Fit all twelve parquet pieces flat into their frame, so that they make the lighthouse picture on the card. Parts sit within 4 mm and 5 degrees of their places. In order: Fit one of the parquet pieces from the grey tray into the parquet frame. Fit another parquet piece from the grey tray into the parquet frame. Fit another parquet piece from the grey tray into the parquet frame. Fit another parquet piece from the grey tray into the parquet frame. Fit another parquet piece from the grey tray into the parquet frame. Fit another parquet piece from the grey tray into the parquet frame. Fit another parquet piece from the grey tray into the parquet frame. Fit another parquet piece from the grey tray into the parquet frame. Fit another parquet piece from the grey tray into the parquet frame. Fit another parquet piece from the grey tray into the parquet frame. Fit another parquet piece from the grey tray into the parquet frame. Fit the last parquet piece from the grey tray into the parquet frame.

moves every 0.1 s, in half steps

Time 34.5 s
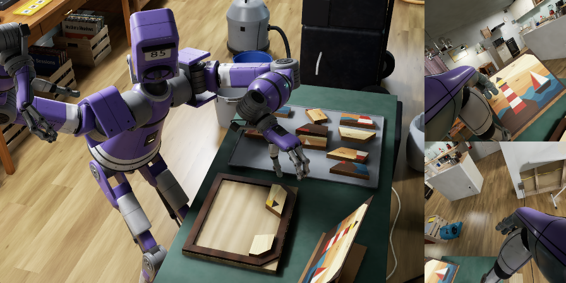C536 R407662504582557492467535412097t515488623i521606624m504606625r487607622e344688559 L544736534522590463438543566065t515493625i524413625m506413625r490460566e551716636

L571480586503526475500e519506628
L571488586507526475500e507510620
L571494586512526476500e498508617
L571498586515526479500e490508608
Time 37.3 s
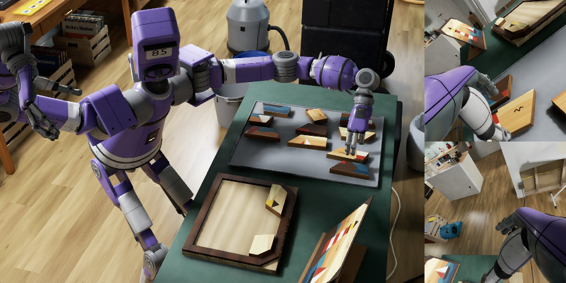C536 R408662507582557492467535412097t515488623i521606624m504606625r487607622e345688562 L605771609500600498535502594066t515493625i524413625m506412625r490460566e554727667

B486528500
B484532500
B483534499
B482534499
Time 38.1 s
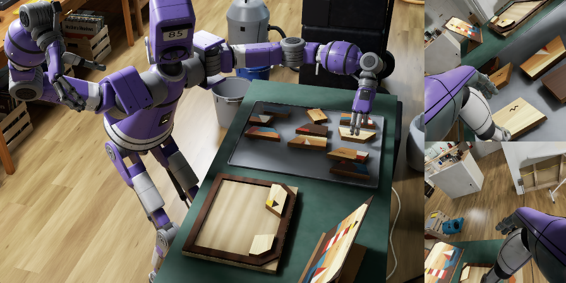C536 R418662535582557492467535412097t515488623i521606624m504606625r487607622e355688590 L615772637500600498535502594066t515493625i524413625m506412625r490460566e564727694

B494511500
hold
hold
hold
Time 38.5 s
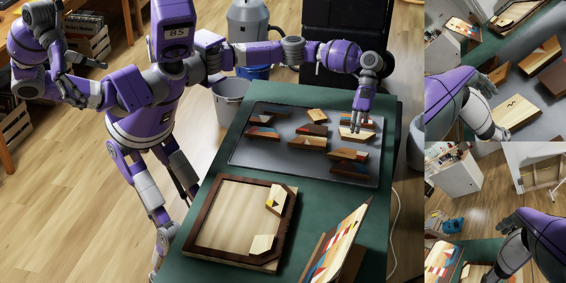C536 R418662537582557492467535413097t515488623i521606624m504606625r487607622e356688593 L616772638500600498535502594066t515493625i524413625m506412625r490460566e565727697

hold
hold
hold
hold
L499502498
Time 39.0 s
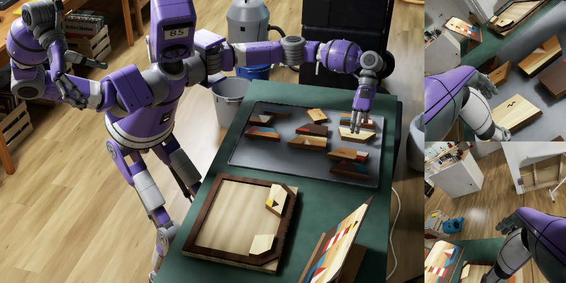C536 R418662537582557492467535412097t515488623i521606624m504606625r487607622e356688593 L616772638500600498535502594066t515493625i524413625m506412625r490460566e565727697

L499516496
L498532494501500502500t500498500i500503500m500503500
L499538496t500496500i500505500m500505500
L499534498t500496500m500505500
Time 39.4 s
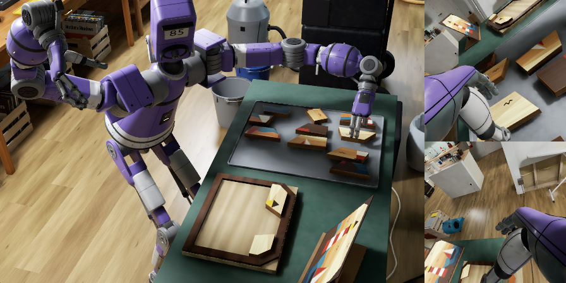C536 R418662537582557492467535412097t515488623i521606624m504606625r487607622e356688593 L615777638499600498535502594061t515492625i524416625m506415625r490460566e565729696

L500526500t500496500i500505500m500505500
L500516500t500496500i500505500m500505500
L500508500t500496500i500505500m500505500
Lt500496500i500505500m500505500
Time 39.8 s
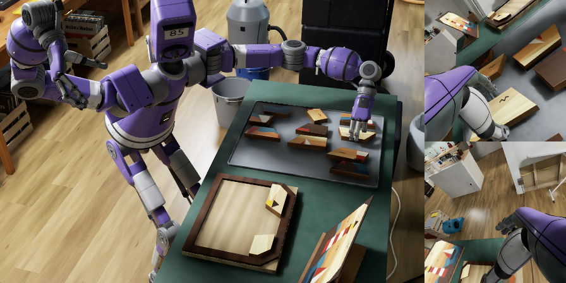C536 R418662537582557492467535412097t515488623i521606624m504606625r487607622e356688593 L615781637499600498535502594052t515488625i524421626m506421625r490460566e565731696

Li500502500m500501500
Lt501487498i499505499m500504499r500500498
L500500500t501478497i499509499m500508498r500500497
L500494500t501478496i499510498m500509497
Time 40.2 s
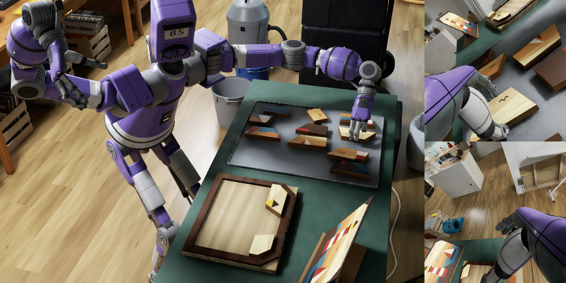C536 R418662537582557492467535412097t515488623i521606624m504606625r487607622e356688593 L615781638499600498535502594049t515486624i524422625m506421625r490460563e565731696

L500482500t501477496i499513498m500512497r500500497
L500466500r500500497
L500454496499498498500t502478496
L507452480497492493500r500500497
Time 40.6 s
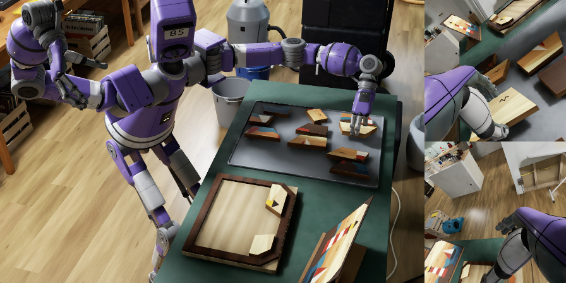C536 R418662537582557492467535412097t515488623i521606624m504606625r487607622e356688593 L615773637501600498534502594049t515486624i524422625m506422625r490460560e565728696

L512454461495484487500
L509456442489478483500r500499497
L500458431485476478500e496484527
L486462424482474477500e496486532
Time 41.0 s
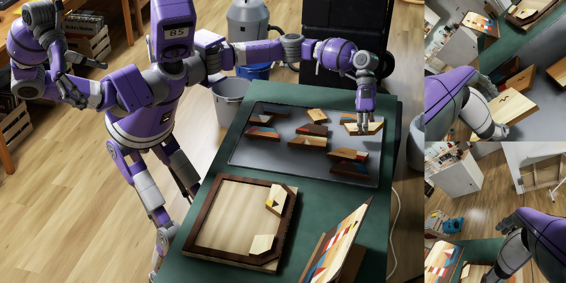C536 R418662537582557492467535412097t515488623i521606624m504606625r487607622e356688593 L617764624515598491520506598049t515486624i524422625m506422625r490459557e564725699

L474464415479472480500r499499499e494490528
L466470410476472484500e495494519
L459472409475472486500
L450474404473472492500
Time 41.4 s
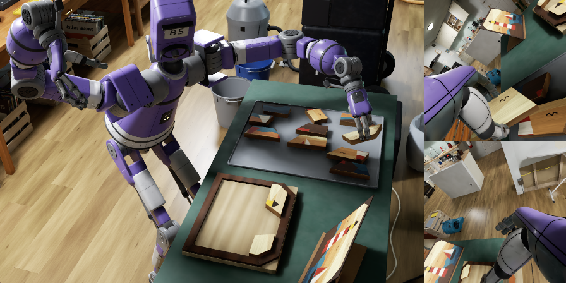C536 R418662537582557492467535412097t515488623i521606624m504606625r487607622e355688593 L611758605529594480500520598049t515486624i524422625m506422625r489458556e564723703

L444478404473474496500
L440482405472476500500
L438486406473476502500
L434488406474476506500
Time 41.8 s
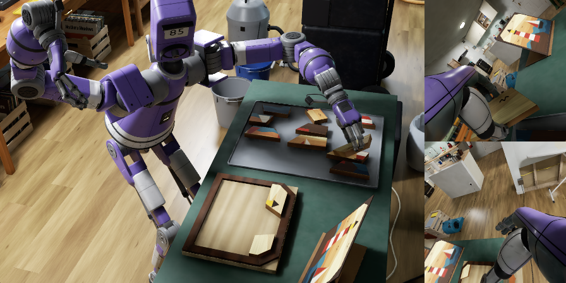C536 R418662537582557492467535412097t515488623i521606624m504606625r487607622e355688593 L598754585533589469483538591049t515486624i524422625m506422625r489458556e565723696

L434490410476476510500e504508436
L432492411479476513500
L432492411481476516500
L428496413484476519500
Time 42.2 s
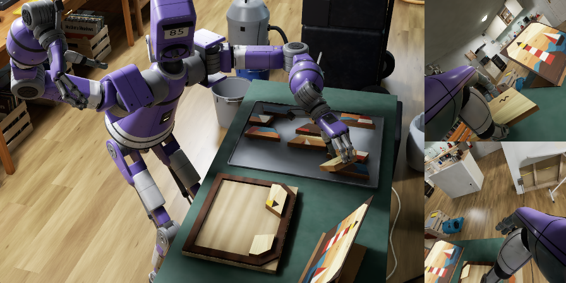C536 R418662537582557492466535413097t515488623i521606624m504606625r487607622e355688593 L584752565530587461464548580049t515486624i524422625m506422625r489458556e565726681

L428498417487474520500
L425500416491474521500e477508399
L424502419494474522500e468500394
L420506418497474525500e457496388
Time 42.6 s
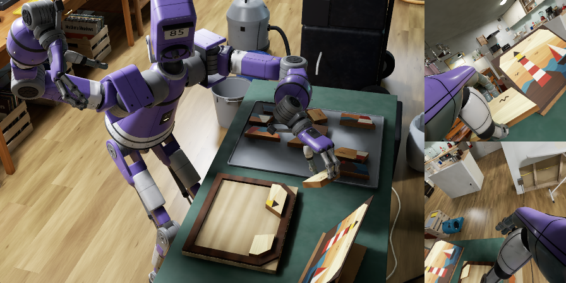C536 R418662537581557492466535413097t515488623i521606624m504606625r487607622e356688593 L568753548523589461442545568049t515486624i524422625m506422625r489458556e560728660

L420506424501474523500
L418510430505474524500
L419516433510472524500
L420518442515472522500
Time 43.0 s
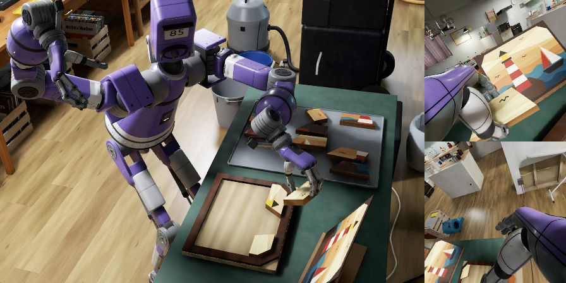C536 R418662537581557492466535413097t515488623i521606624m504606625r487607622e356688593 L551756534513594469423529556049t515486624i524422625m506422625r489458556e547728638

L421520448519472520500e404482405
L423526460520472518500e400472417
L430530472521472515500e396474430
L439532488522474513500
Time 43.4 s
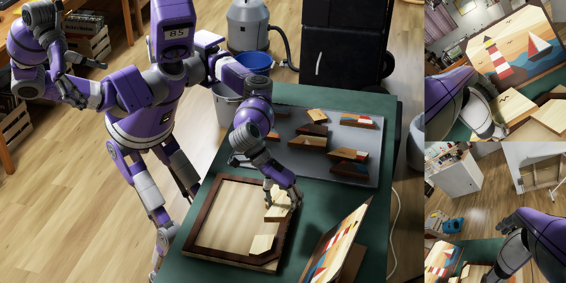C536 R418662537581557492466535413097t515488623i521606624m504606625r487607622e356688593 L535762527505599486410511542049t515486624i524422625m506422625r489458556e526724620

L444534501523476510500
L452536511520478507500
L467530515514484503500
L486516512507492501500
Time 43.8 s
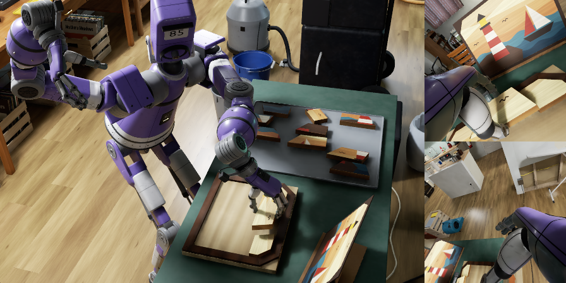C536 R418662537582557492467535413097t515488623i521606624m504606625r487607622e356688593 L526769529502600499405502530049t515486624i524422625m506422625r489458556e511725613

hold
hold
hold
L502518499
L504536500501500497500
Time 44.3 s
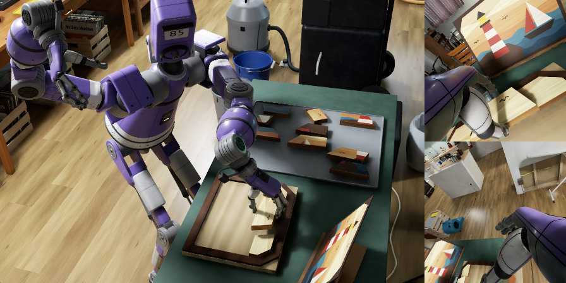C536 R418662537582557492467535412097t515488623i521606624m504606625r487607622e356688593 L526770530501600499405502530049t515486624i524422625m506422625r489458556e510726613

L504540500
L504532499
L506520498
L511510496
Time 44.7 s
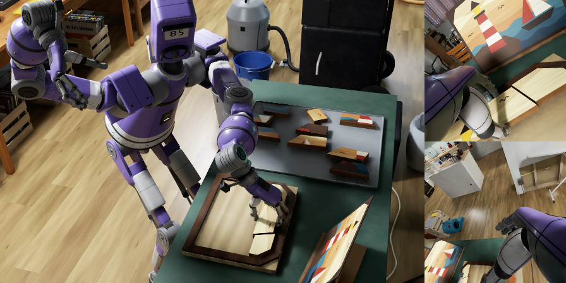C536 R418662537582557492467535412097t515488623i521606624m504606625r487607622e356688593 L527777529503600500405502530049t515486624i524422625m506422625r489458556e510730613

L512504497
L507502497t501483497i500509499m499508498r500499500
L504500499t500494500i500503500m500503500r500499500
L502500499t500501500i500499500m500499500r500501500
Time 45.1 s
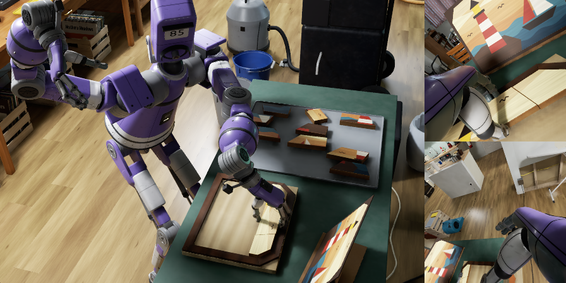C536 R418662537582557492467535412097t515488623i521606624m504606625r487607622e356688593 L529777529502600500405502530050t515487624i524422625m506422625r489457556e508730613

Lt500501500i500499500m500499500r500501500
Lt500501500i500498500m500498500
Lt500501500i500497500m500498500
Lt500503500i500496500m500497500
Lm500497500
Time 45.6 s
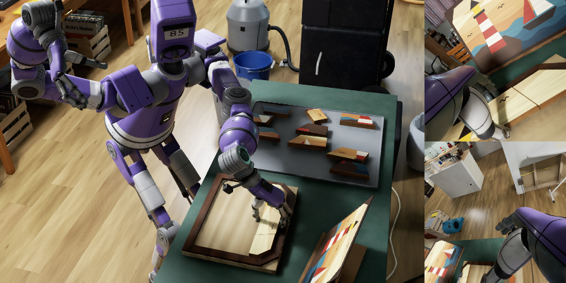C536 R418662537582557492467535412097t515488623i521606624m504606625r487607622e356688593 L529777529503600500405502530056t515490625i524418625m506419625r489458556e509730613

Lt500501500r500500502
Lr500501505
Lt500499500m500499500r501502506
Lr501501506
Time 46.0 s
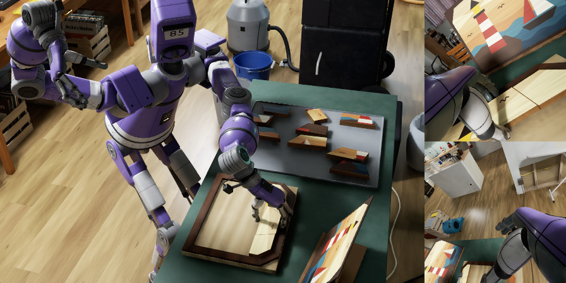C536 R418662537582557492467535412097t515488623i521606624m504606625r487607622e356688593 L529778529503600500405502530059t515491624i524417625m506417625r490459561e509730613

Lr500501505
Lr500500503
Lr500500502
hold
hold
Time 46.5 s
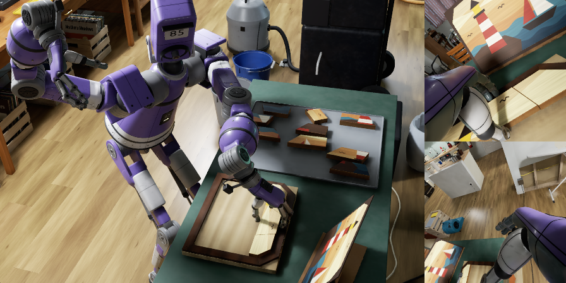C536 R418662537582557492467535412097t515488623i521606624m504606625r487607622e356688593 L529778529503600500405502530059t515491624i524417625m506416625r490460566e509730613

L498488501
L498474501498500501500t500502500i500497500m500497500
L498458501t500503500i500496500m500496500
L502450499498502501500
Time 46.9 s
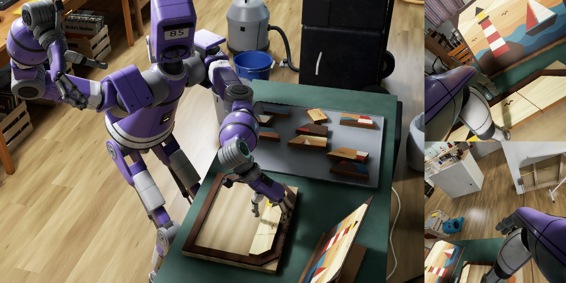C536 R418662537582557492467535412097t515488623i521606624m504606625r487607622e356688593 L529771529502600499405503530064t515493625i524414625m506413625r490460566e510727613

L513452490493512499500
L528458484488522496500
L538464493484530493500e583488535
L540468503481532490500
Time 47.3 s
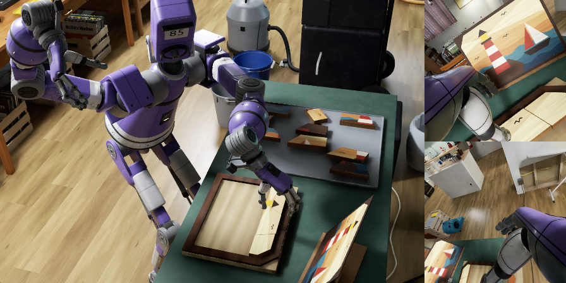C536 R418662537582557492467535412097t515488623i521606624m504606625r487607622e356688593 L535763527505599489411509545065t515493625i524413625m506413625r490460566e520724617

L540472518480532489500
L539474527482532488500
L540478536484534487500
L541480544486534486500
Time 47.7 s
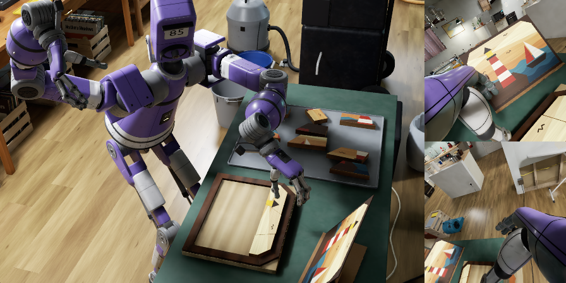C536 R418662537582557492467535412097t515488623i521606624m504606625r487607622e356688592 L543757532511596475426524562065t515493625i524413625m506413625r490460566e540724630

L542484550487532484500e578502585
L542484556489532483500e570498588
L542488561493532481500e561500592
L540486566494532479500
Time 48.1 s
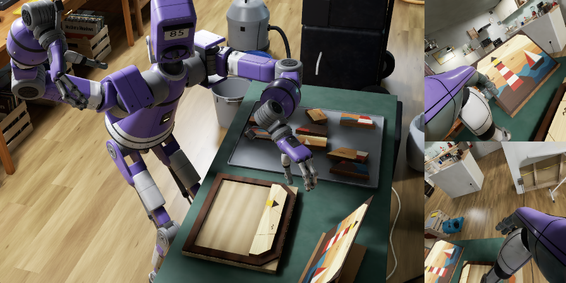C536 R418662537582557492467535412097t515488623i521606624m504606625r487607622e356688593 L552754544517592465446538575065t515493624i524413625m506413625r490460566e555725649

L538490569495532478500
L541496574500532478500
L541494576502532478500
L540494579504532477500e523488601
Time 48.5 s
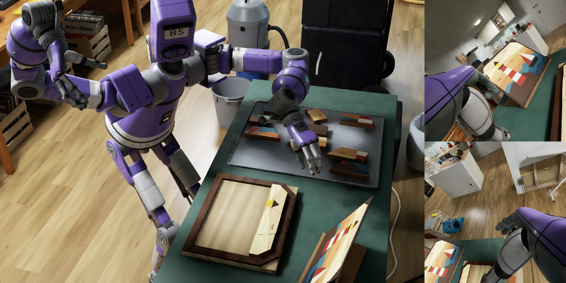C536 R418662537582557492467535412097t515488623i521606624m504606625r487607622e355688592 L561752559523588460472546584065t515493624i524413625m506413625r490460566e563725670

L538496579506530478500e515480595
L540498583509530479500e508480600
L539498586511530478500e501478594
L539500586513530480500e495476590
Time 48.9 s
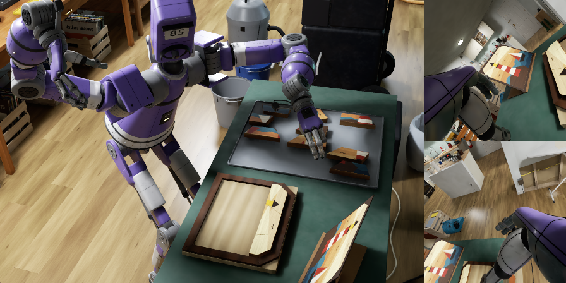C536 R418662537582557492467535412097t515488623i521606624m504606625r487607622e356688593 L569752577529587459499543590065t515493624i524413625m506413625r490460566e565722690

L537502586516530481500
L534502585517528482500
L535506587521528483500
L533504588522530485500
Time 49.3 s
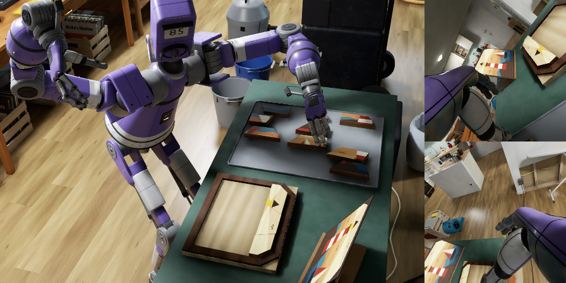C536 R418662537582557492467535412097t515488623i521606624m504606625r487607622e355688592 L576752595533587464523530593065t515493624i524413625m506413625r490460566e562719707

L532506591523530487500
L530508589523530488500
L529510588527530491500
L530510589527530493500
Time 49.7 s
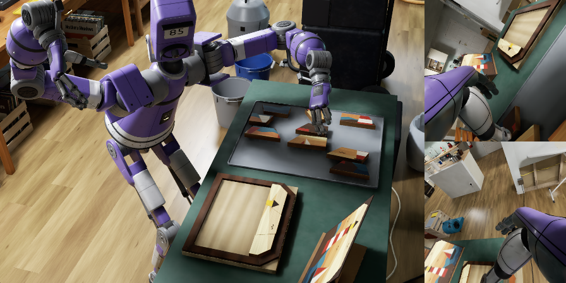C536 R418662537582557492467535412097t515488623i521606624m504606625r487607622e355688592 L582754614533590471545512589065t515493624i524413625m506413625r490460566e559721717

L528512590528530495500
L524512587527530498500
L522514586527530502500
L521516584526530505500
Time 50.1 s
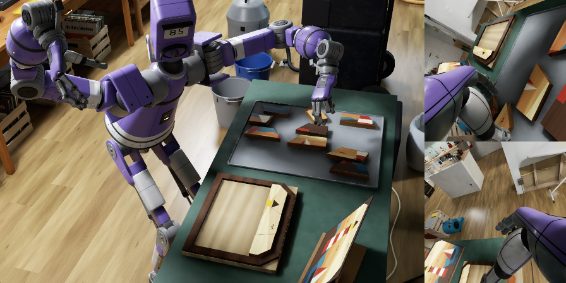C536 R418662537582557492467535412097t515488623i521606624m504606625r487607622e355688592 L587757633529594481563497577065t515493624i524413625m506413625r490460566e557722722

L519518585526532507500
L516520582525532509500
Re502500499 L513522579523532510500e502494495
L510524578520532513500
